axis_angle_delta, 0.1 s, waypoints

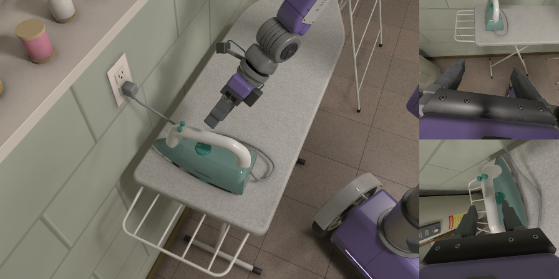R 561 -399 1057, 63 -10 -77, -72 -44 -53, 50. L 423 43 1112, 30 -73 -62, -94 -32 -9, 94. Camera 875 60 1766, -31 -48 -82, -82 57 -2

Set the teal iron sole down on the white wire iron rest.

right position: 2.6 -0.6 -3.4; rotation: -1.00 -0.08 -0.01 0.4
left position: 0.0 0.0 0.0
